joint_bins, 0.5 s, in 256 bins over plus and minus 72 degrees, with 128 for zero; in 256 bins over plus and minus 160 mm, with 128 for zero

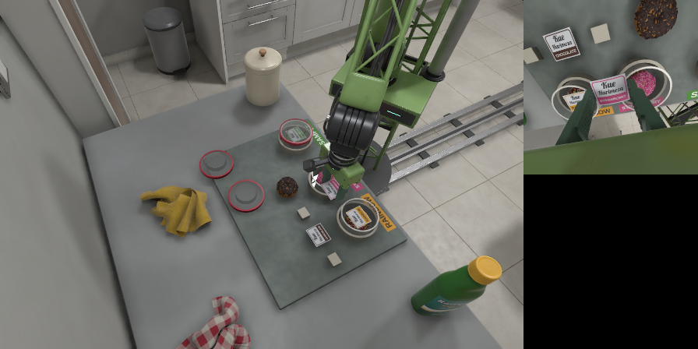R joints -10 27 118 0 34 -141, 709 116 92, 1 0 -100, -49 -87 -1, 52. Torso joints 632. Camera 1205 221 834, -48 -32 -82, -55 84 0

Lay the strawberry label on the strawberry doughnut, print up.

132 124 141 128 118 124 127 128
